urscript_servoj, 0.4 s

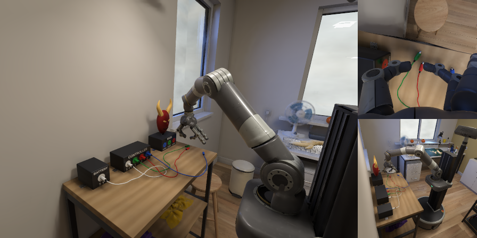R joints 7 41 -40 82 3 68 108, 598 -379 921, 4 -16 -99, -99 -10 -3, 26, tips 0 -26 157, 30 125 157, 0 24 160, -30 125 157. Torso joints 658. Base. Camera 128 614 1342, 47 -85 -25, -87 -50 5
servoj([0.1175, 0.7109, -0.6900, 1.4334, 0.0598, 1.1868, 1.8878])
rq_move(211)
set_thumb([0.000, -0.026, 0.157])
set_index([0.030, 0.125, 0.157])
set_middle([0.000, 0.024, 0.160])
set_ring([-0.030, 0.125, 0.157])
set_torso([0.658])
set_base([0.000, 0.000, 0.0000])

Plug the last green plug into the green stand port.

servoj([0.1403, 0.8158, -0.7035, 1.3081, 0.0004, 1.3687, 1.9349])
set_base([0.000, 0.000, 0.0001])
